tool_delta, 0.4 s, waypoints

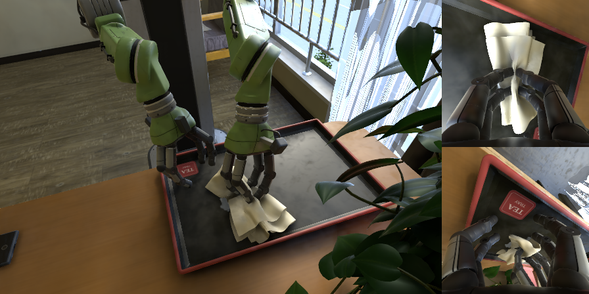R -91 439 411, 30 93 -23, 63 -1 78, 60, tips 18 -37 147, 18 38 147, -18 38 146, -18 -38 146. L 22 440 344, -8 91 -39, -86 -27 -44, 0, tips 18 7 147, 18 -9 147, -18 -7 145, -18 9 145. Camera 465, -5 67 74, 100 7 0

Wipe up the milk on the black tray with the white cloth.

R503501505500500500503t500498500i500501501m500500500r500500500 L476519505501500500499t500466476i500547462m500542467r500456467
